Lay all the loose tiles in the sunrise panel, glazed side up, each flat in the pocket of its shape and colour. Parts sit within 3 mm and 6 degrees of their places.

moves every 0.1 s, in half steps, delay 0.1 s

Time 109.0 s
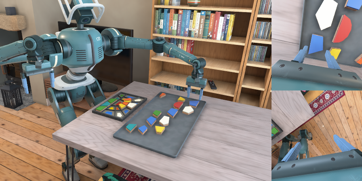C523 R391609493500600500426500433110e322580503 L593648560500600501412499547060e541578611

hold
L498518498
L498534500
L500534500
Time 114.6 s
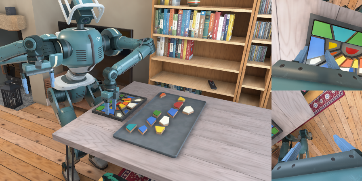C523 R391609493500600500426500433110e322580503 L470654525500600500547500588058e520573575

L518462492500484500500
L538464484500468500492
L566474468500444500500
L590490458500424500500
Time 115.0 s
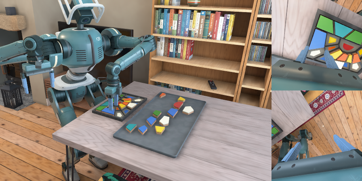C523 R391609493500600500426500433110e322580503 L476646523500600500531500595050e521569577

L602498454500414500500
L604500454500412500500
L604500452500412498500
L602502452500412498500
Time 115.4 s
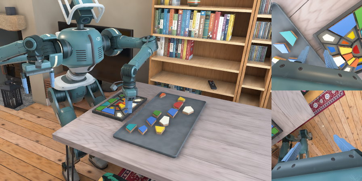C523 R391609493500600500426500433110e322580503 L498646513500600500468500595050e524570580

L600502452500414500500
L594504456498418500500
L572508466498438498500
L546510478500462498500
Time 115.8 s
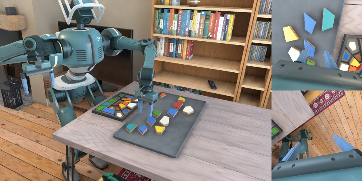C523 R391609493500600500426500433110e322580503 L519647503500600500418500558050e521574577

L520508488500482500500
hold
hold
L500500500
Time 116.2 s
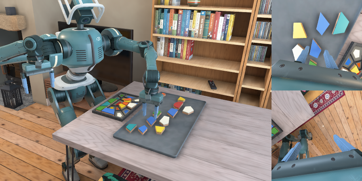C523 R391609493500600500426500433110e322580503 L523648501500600501412500547050e519577574

L502502500
L500518500
L500532500
L500532500
L500524498
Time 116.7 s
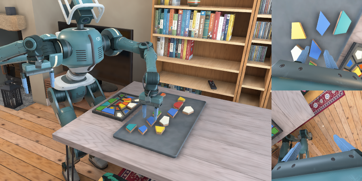C523 R391609493500600500426500433110e322580503 L523651501500600501412500547050e519579574

L500516500
L500508500
L500504500
hold
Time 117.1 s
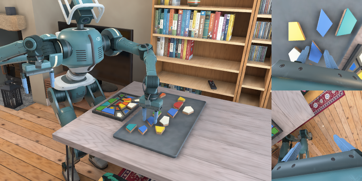C523 R391609493500600500426500433110e322580503 L523655501500600501412500547050e518581573

hold
L500500500500500498483
hold
hold
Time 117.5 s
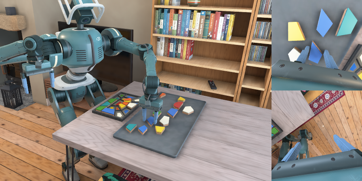C523 R391609493500600500426500433110e322580503 L523655501501600501412501547050e518581573

hold
hold
hold
L500482500
L498464502
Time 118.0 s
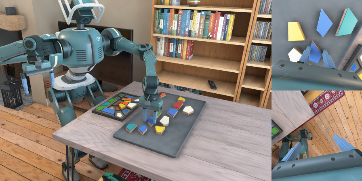C523 R391609493500600500426500433110e322580503 L523655501501600501412501547042e518581573

L486456512e514460514
L468462526
L446474544
L426490558
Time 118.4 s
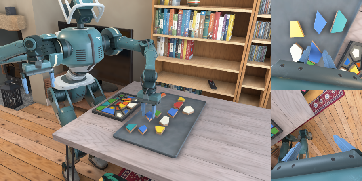C523 R391609493500600500426500433110e321579503 L520647504501600500412501547042e521574576

L418496564
L416500568
L418504566500500500500
L422508562
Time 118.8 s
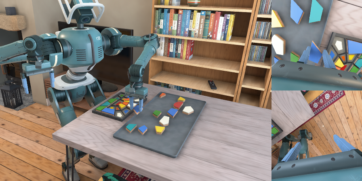C523 R391609493500600500426500433110e321579504 L503646517501600500412501547042e527567584

L440512548
L462512530
L482508512e496492498
Le496496496
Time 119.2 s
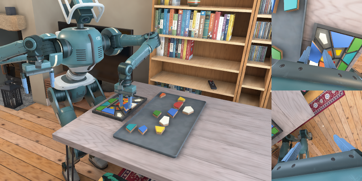C523 R391609493500600500426500433110e321579504 L490648527501600500412501547042e528565585

L500500500
hold
hold
hold
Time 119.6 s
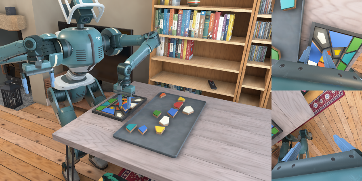C523 R391609493500600500426500433110e321580503 L489649528501600500412501547042e527565585

L500510500
L500520500
L500524500
L500520500
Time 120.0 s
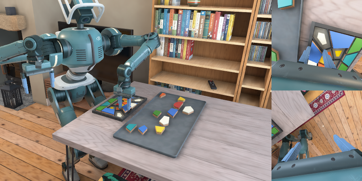C523 R391609493500600500426500433110e321580503 L489652528501600500412501547042e527566585

L500514500
L500508500500502500510
L500504500500502500506
L500502500500500500500
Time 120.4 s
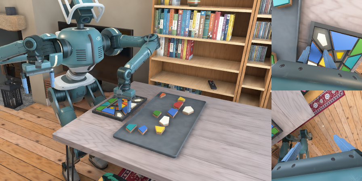C523 R391609493500600500426500433110e321580503 L489654528501600500412501548049e527568584

hold
hold
hold
L500484500
L502468498500498500500
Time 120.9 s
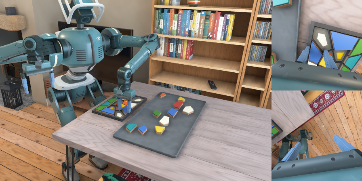C523 R391609493500600500426500433110e321580503 L489654528501600500412501548048e527568584

L518460492500484500500
L538464484500468500540
L570476470500444500540
L592490458500422500540
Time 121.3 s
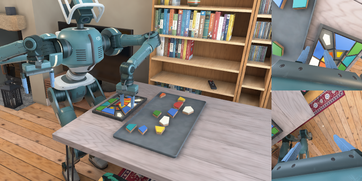C523 R391609493500600500426500433110e321580503 L495646525501600500405501532052e528565586

L604498454500412500538
L606500454500410500500e494510490
L604500454500412500500
L602500454498414500500
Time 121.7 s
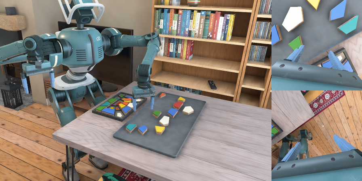C523 R391609493500600500426500433110e321580503 L517646515501600501405501468088e528567586

L598502456498416500500
L592504458500422500500
L572508466500440498500
L550512476500458498500
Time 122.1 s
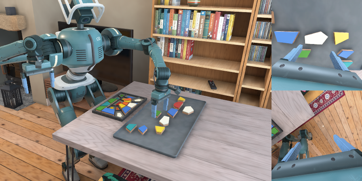C523 R391609493500600500426500433110e321580503 L538646506500600501440501420094e523573578

L528510486498476498500
L510504494
hold
hold
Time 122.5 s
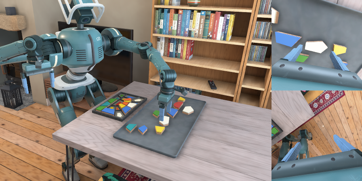C523 R391609493500600500426500433110e321580503 L543648504501600500453501412094e518578573

L502516500
L502532500500500500500
L500536500
L500526500
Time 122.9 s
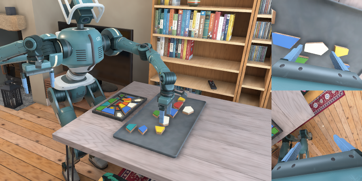C523 R391609493500600500426500433110e321580503 L543652504501600501453501412094e518580573

L500514500
L500508500
L500504500
hold
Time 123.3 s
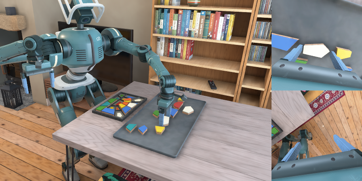C523 R391609493500600500426500433110e321580503 L543655504501600500453501412094e517583572

L500500500500500500483
hold
hold
hold
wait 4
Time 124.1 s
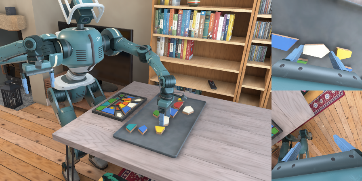C523 R391609493500600500426500433110e321580503 L543655504501600500453501412085e517583572

hold
hold
L500482500500500500490
L498466500
L482456504500494500500
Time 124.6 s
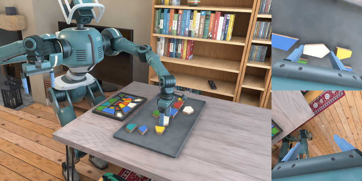C523 R391609493500600500426500433110e321580503 L543654504501600501453501412085e517582572

L456460512500488500500
L422472522500480500500
L396486530502472500500
L382496532502468502500e510452520
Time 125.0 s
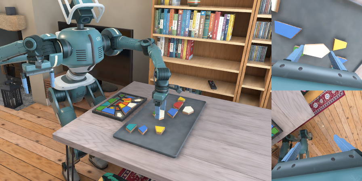C523 R391609493500600500426500433110e321580503 L534646506501600500461501408085e523572578

L380500532500468502500
L380502534500468500500
L380502534500468500500
L382504532502468500500
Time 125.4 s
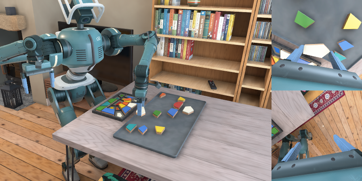C523 R391609493500600500426500433110e321580503 L508646513501600500484500401085e524563581

L390508530502468502500
L416512522500476502500
L446512514500486500500
L476506508500492500500
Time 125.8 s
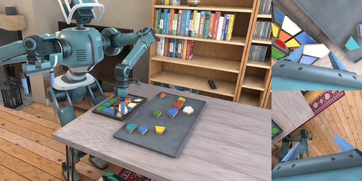C523 R391609493500600500426500433110e321580503 L486647519501600500505500400085e519558577

L492502502
hold
hold
L500510500
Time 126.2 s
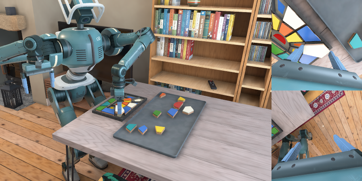C523 R391609493500600500426500433110e322580503 L482648520501600500509500400085e518558576

L498522500
L500524500
L500520500
L500514500
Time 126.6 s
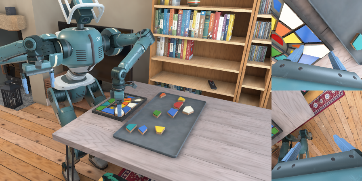C523 R391609493500600500426500433110e321580503 L482652520501600500508500400085e517560575

L500510498500500500510
L500504498500500500506
hold
hold
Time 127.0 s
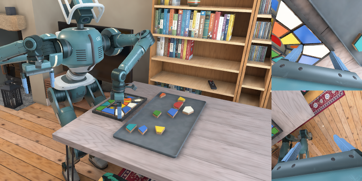C523 R391609493500600500426500433110e321580503 L482654520501600500508500400091e517562574

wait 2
L500484500
L504468502500504500500
L524462504500516500500
L550464508500530500472
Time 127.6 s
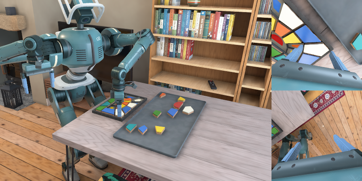C523 R391609493500600500426500433110e321580503 L483651520501600500507500400091e518560575

L588476514500554500500
L620490518500574500500
L636500519500582500500
L638500519500586498500e542518558
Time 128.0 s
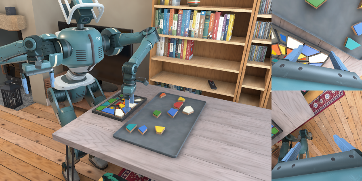C523 R391609493500600500426500433110e321580503 L500646523501600500470500404091e527560586

L636502521502586498500e534518554
L636500521502586498500e528522544
L636500519500586500500
L634502519500586500500
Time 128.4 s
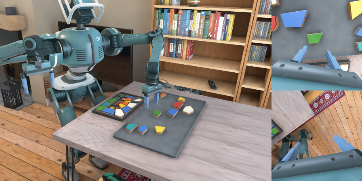C523 R391609493500600500426500433110e321580503 L530646527501600500420501440063e535564597

L632502519500584500500
L630500519500582500500
L620502518500578498500
L612504514500574498500
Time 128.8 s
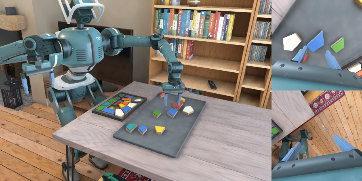C523 R391609493500600500426500433110e321580503 L559646532500600500400500498063e537571601

L594508512500562500500
L570512510500546500500
L540510504500528498500
L516504500500512498500
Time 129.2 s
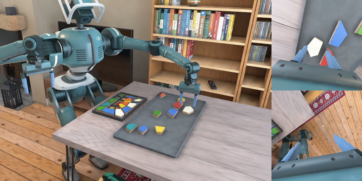C523 R391609493500600500426500433110e321580503 L579648536499600501409499541063e534579593

L504500498500504498500
hold
hold
L498518498
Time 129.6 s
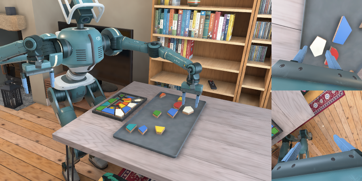C523 R391609493500600500426500433110e321580503 L581648536500600501411500546063e533581591

L498534498
L500534500
L500522500
L500516500
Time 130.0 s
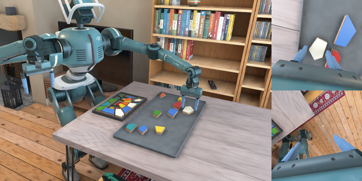C523 R391609493500600500426500433110e321580503 L581653536500600501411500546063e532584590

L500510500
hold
L500500500
hold
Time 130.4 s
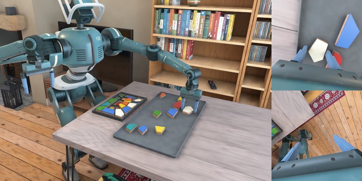C523 R391609493500600500426500433110e321580503 L581656536500600501411500547063e531585589

L500500500500498500483
hold
L500500500500500500500
hold
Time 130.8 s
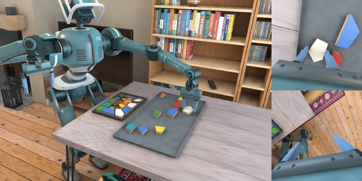C523 R391609493500600500426500433110e321580503 L581656536500600501411500546054e531585589

hold
hold
L500482500
L498466500
L484458508500504500500
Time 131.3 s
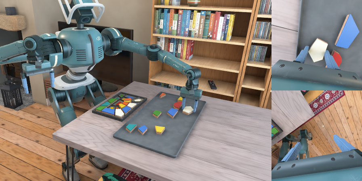C523 R391609493500600500426500433110e321580503 L581655535500600501411500546054e531584590

L464462516500510500500
L446472526500514500500
L428486532500518500500
L416496536500520502500
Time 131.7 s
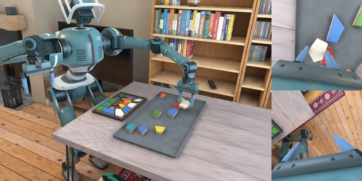C523 R391609493500600500426500433110e321580503 L574647539501600501414500551054e538575602

L402498542500524502500
L390500548500528502500
L382500550500530502500
L380500552502530502500
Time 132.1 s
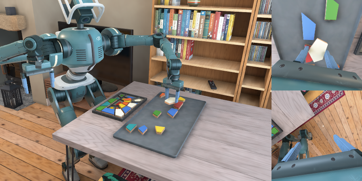C523 R391609493500600500426500433110e321580503 L554646548501600500424501565054e542570619

L380500550502530502500
L382502550500530502500
L384504552500530502500
L388508550502528502500
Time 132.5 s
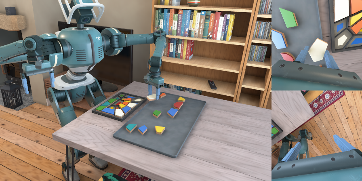C523 R391609493500600500426500433110e321580503 L528646558500600500441501580054e543569629

L412512538502522502500
L442514524500516500500
L472508512
L490502504
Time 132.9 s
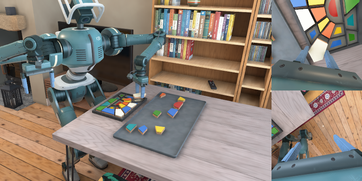C523 R391609493500600500426500433110e321580503 L510648567500600500455500589054e543570630

hold
hold
L500512498500500502500
L500522500
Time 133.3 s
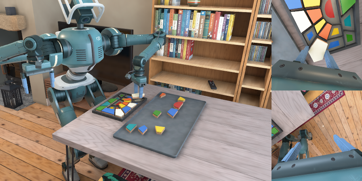C523 R391609493500600500426500433110e321580503 L508649567500600500455500589054e543571630

L500524500
L500520500
L500514500
L500508500500500500510
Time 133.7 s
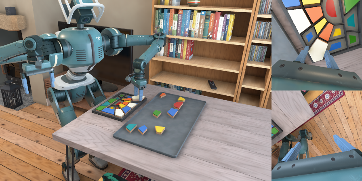C523 R391609493500600500426500433110e321580503 L508653567499600500455500589054e543573629

L500504500502500500506
hold
hold
hold
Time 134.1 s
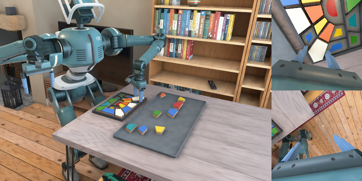C523 R391609493500600500426500433110e321580503 L508655567499600500455499589060e543574628

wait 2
L500484500e500486504
L504468498500502500500e500476508
L520462494500508500500
L544464488500514500535
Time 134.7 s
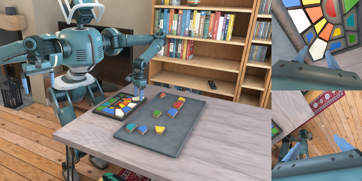C523 R391609493500600500426500433110e321580503 L509651567499600500456499590060e543571629

L578476478500526500500
L606490468500536500500
L618500466500540500500
L618500466500542498500
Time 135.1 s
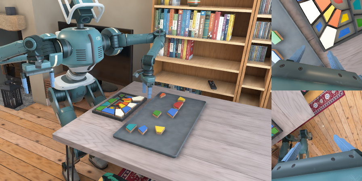C523 R391609493500600500426500433110e321580504 L524646563499600500473499596080e543569632

L618500464500542498500
L620500464500542498500e500506460
Re500504500 L618504466500542498500e498506454
L610504468498540498500
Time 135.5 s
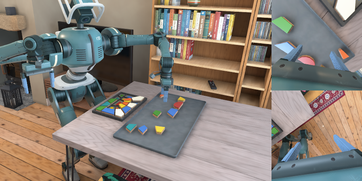C523 R391609493500600500426500433110e321579504 L550646555499600501503499600095e543571626

L584510476500530500500
L554512484500518498500
L524510490500510498500
hold
